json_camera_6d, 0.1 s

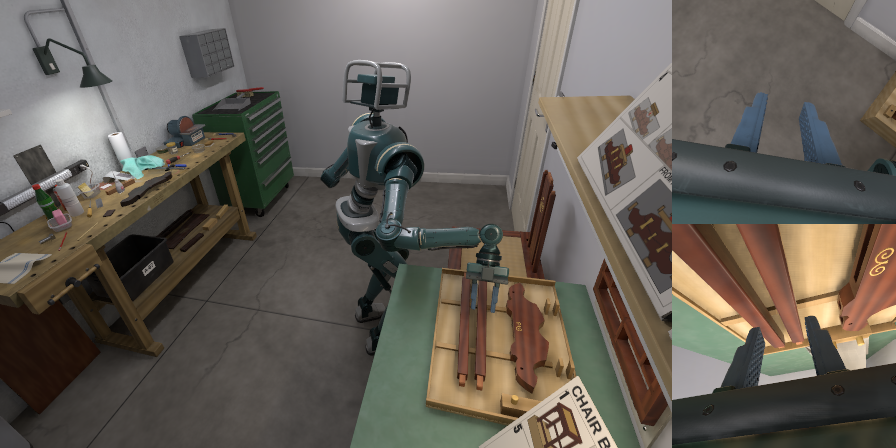R 424 238 1064, -13 99 -6, 94 11 -33, 41. L 306 -321 2185, 70 44 56, 21 62 -75, 33. Base. Camera 1713, -10 -84 -54
{"right": {"position": [0.424, 0.238, 1.064], "rotation": [0.325, 0.096, 0.941, 0.936, 0.107, -0.335], "gripper": 0.041}, "left": {"position": [0.306, -0.321, 2.185], "rotation": [0.686, -0.645, -0.337, 0.214, 0.622, -0.753], "gripper": 0.033}, "base": [0.000, 0.000, 0.000]}

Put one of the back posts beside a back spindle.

{"right": {"position": [0.425, 0.264, 1.070], "rotation": [0.320, 0.095, 0.943, 0.939, 0.104, -0.329], "gripper": 0.041}, "left": {"position": [0.306, -0.321, 2.185], "rotation": [0.686, -0.645, -0.337, 0.214, 0.622, -0.753], "gripper": 0.033}, "base": [0.000, 0.000, 0.000]}
